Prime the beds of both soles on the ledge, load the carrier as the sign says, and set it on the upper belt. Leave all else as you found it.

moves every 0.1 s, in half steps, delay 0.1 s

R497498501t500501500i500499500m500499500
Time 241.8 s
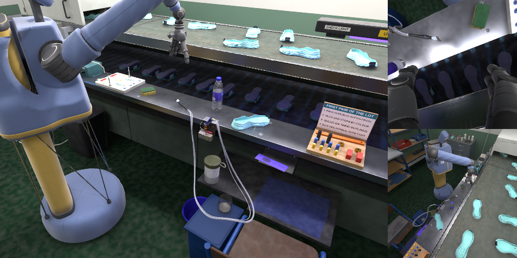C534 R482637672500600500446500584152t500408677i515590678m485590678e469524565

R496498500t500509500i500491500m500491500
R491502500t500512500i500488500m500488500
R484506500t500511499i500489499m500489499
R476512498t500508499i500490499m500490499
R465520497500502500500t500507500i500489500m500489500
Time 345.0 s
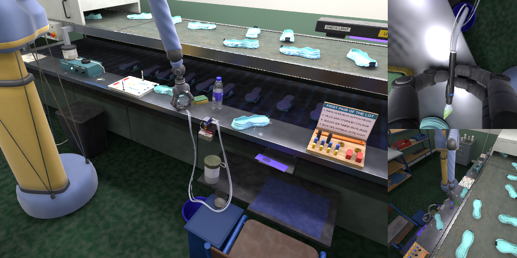C534 R488703616509599504411510456008t500482658i515514659m485513660e443512614

Rt500517490
Rt500517490i500485493m500485492
hold
R498500499i500485492
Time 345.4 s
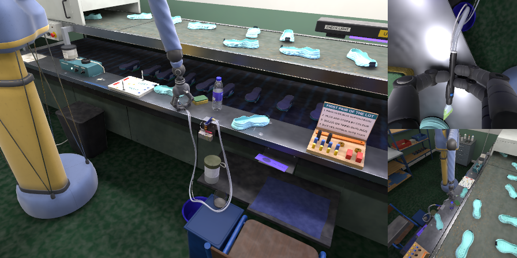C534 R488703616509599504411510456006t500484657i515512659m485512659e443512614

Rm500485492
hold
hold
R497498501
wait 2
R498488499
R498474504
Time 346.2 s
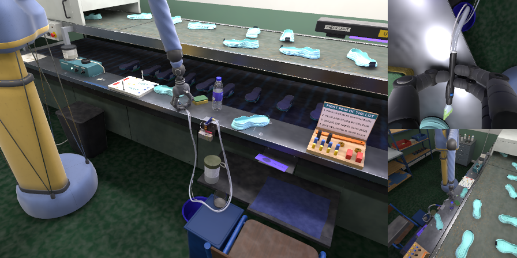C534 R488703616509599504411510456006t500484658i515512659m485512659e443512614

R498450512499496497500
R492434527496492495500
R485434549492484489500
R480448571488476484500
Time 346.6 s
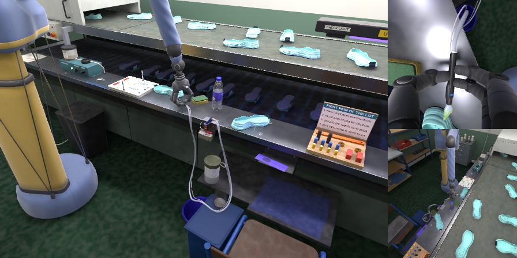C534 R488695619511599504412511453006t500484658i515512659m485512660e442503610

R478462583486472483500
R478468591484470482500
R476470590484470482500
R476470590484470482500
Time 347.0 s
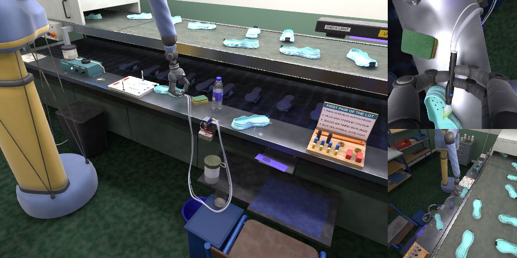C534 R484686635522597498425516436006t500484658i515513659m485512660e442497609

R479472582484472482500
R479476573486474483500
R483490557491480488500
R489504542493486492500
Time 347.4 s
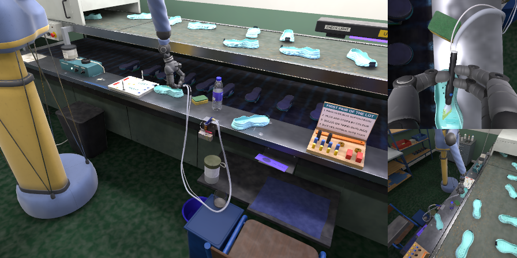C534 R481680653535593493441516421006t500484658i515513659m485512660e442500611

R495512522497492494500
R496512507
R496506498
R496500498
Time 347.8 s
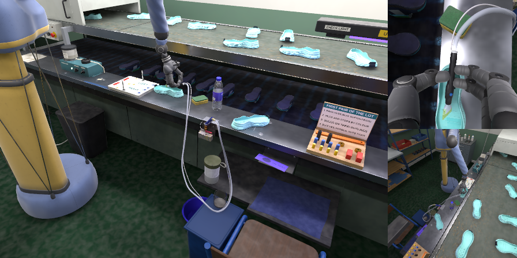C534 R479682659539592492447515416006t500484658i515513659m485512660e443504614

hold
hold
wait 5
R497496496
hold
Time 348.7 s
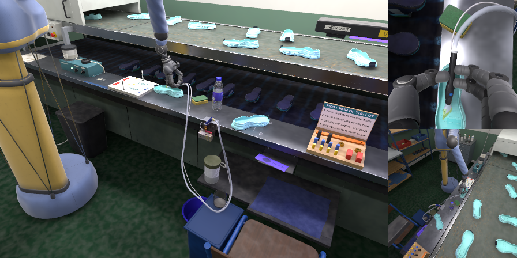C534 R479683659539592492447516416006t500484658i515513659m485512660e443505615

hold
hold
R498504499493500501500
R500512500485500503500
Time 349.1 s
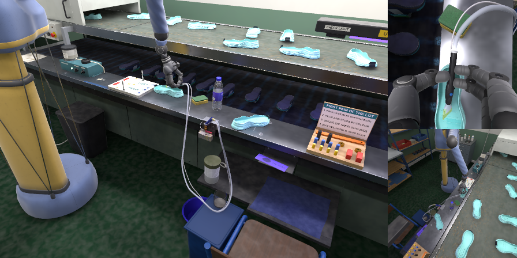C534 R479683658539592492447515416006t500484658i515513659m485512660e443505614

R502520501479502505500
R504520500478502504500
R499518502485502503500
R496510503
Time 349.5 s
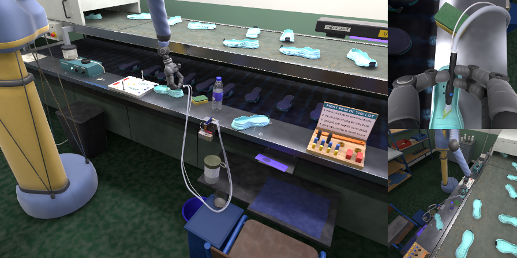C534 R480688658536591479446501416006t500484658i515512659m485512660e444513620

R485502503
R471500507
R459500512
R455500516i500484490
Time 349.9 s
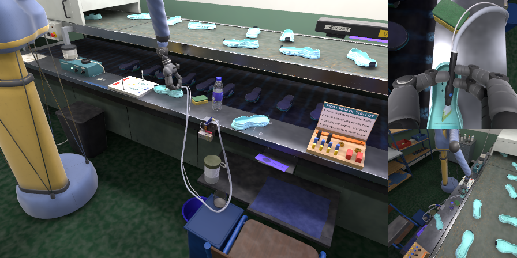C534 R476689659535591478446501416006t500484658i515513660m485512659e444516621

R456500517
R465498515
R480492507
R495486502
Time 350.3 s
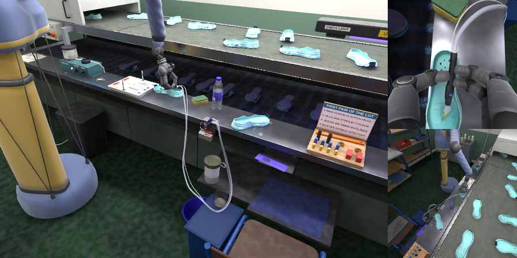C534 R468689663535591478446501416006t500484658i515513660m485512659e444518623

R508486493
R520490488
R537492482
R548494478
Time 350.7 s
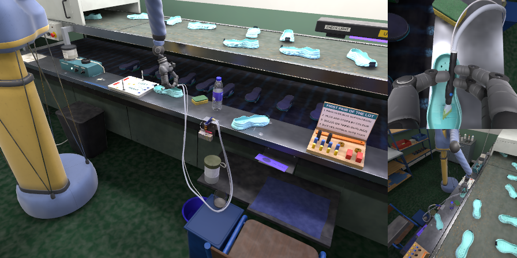C534 R471687662536591477446501416006t500484658i515512659m485512659e444517622

R544494481
R530496487
R513502493
R502508496
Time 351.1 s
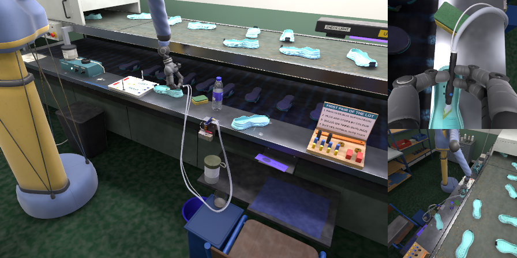C534 R480687658535591477445500416006t500484658i515512659m485512659e444515621

R496506498
hold
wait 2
R498498499
hold
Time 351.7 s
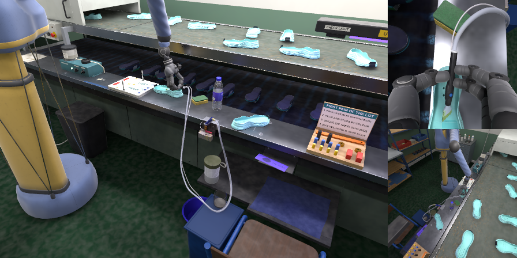C534 R480689658535591478445500416006t500484658i515512659m485512659e444516621

hold
R485498503
R471500507499500497500
R458500514
R453500515498500499500
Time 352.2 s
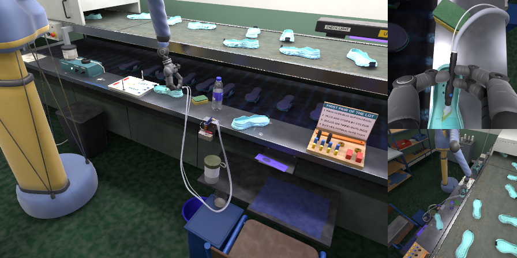C534 R477689659536591478445501416006t500484658i515512659m485512659e444516622

R456500517
R466498516i500484490m500487494
R482492508
R493486501
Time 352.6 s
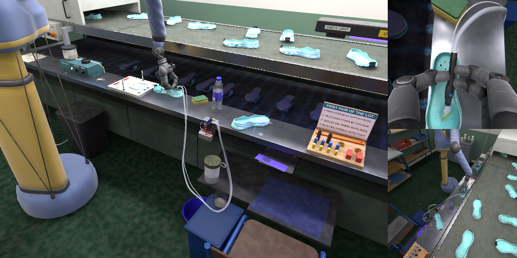C534 R469689663536591477445500416006t500484658i515512659m485512659e444519623

R507486492
R520490488
R537494482
R549494477
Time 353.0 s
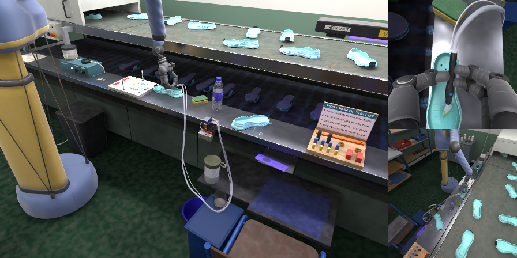C534 R471688662536590477445500416006t500484658i515512659m485512660e444517623

R545494479
R530496487
R513502493
R501508498
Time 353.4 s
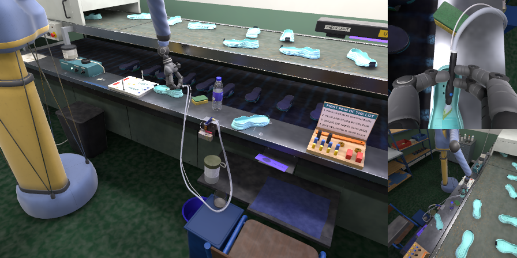C534 R479687658536590477445500416006t500484658i515512659m485512660e444515621

R485506503
R470502509
R458500514
R452502517
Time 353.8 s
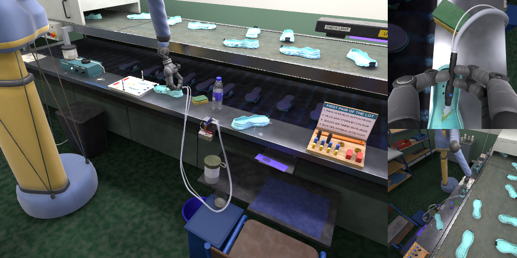C534 R478689659536591477445500416006t500484658i515512659m485512659e444516622

R456500519
R464498517
R479492509
R492488502
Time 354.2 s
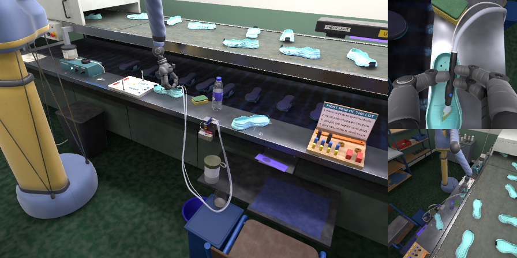C534 R469689663536591477445500416006t500484658i515512659m485512659e444518623

R506488494
R518490487
R538492480
R551494478
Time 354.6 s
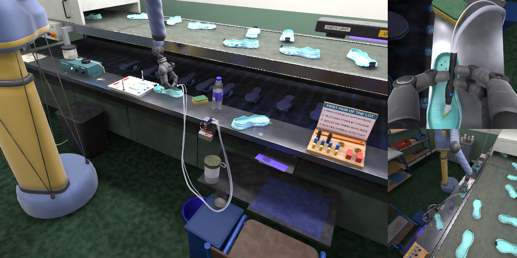C534 R470688662536590477445500416006t500484658i515512659m485512660e444517623

R544494481
R530496487
R513502493
R501508498
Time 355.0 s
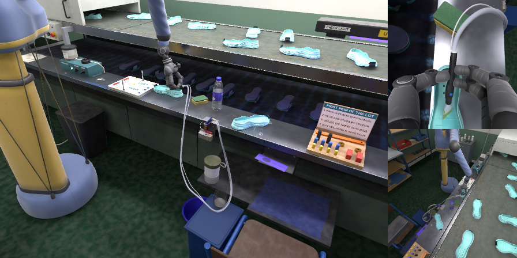C534 R479687658536590477445500416006t500484658i515512659m485512660e444515621

R485506503
R471504507
R458502514
R450500516
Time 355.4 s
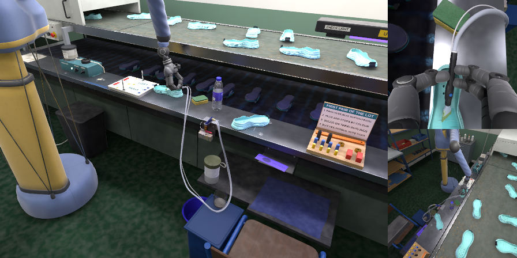C534 R478689659536591477445500416006t500484658i515512659m485512659e444516622

R454500518
R465498515
R479492509
R492486502
